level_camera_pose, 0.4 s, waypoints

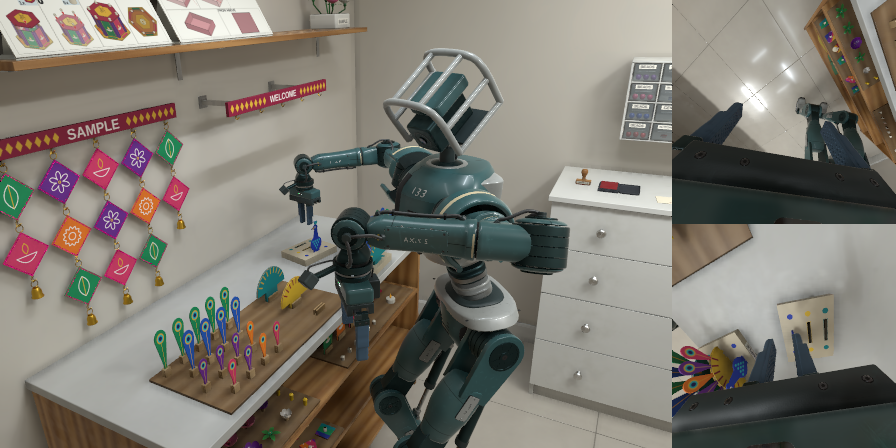R -130 699 1792, 0 100 0, -77 0 64, 24. L 16 551 832, 0 100 0, -19 0 98, 110. Base. Camera 1632, -1 37 93, 100 3 0
R467675698500600500423500564024 L504638458500600500481500598110 B500500500

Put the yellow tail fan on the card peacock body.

R466683658500600499415501553024
